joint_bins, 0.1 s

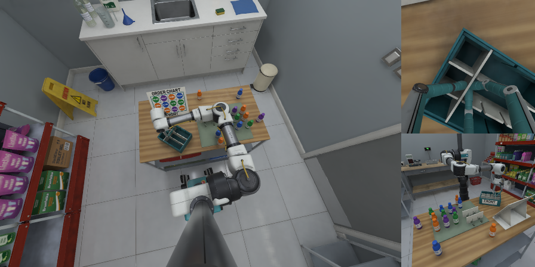R joints 84 8 -94 99 80 -88 -133, 505 126 869, 2 -3 -100, -70 -71 1, 0, tips 0 -8 198, 4 4 199, -4 4 199. Torso joints 354. Base. Camera 63 -17 1854, 36 -9 -93, -24 -97 0

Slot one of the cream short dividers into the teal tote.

128 128 128 128 128 128 128 0 128 125 128 131 130 129 125 130 129 128 128 128 128
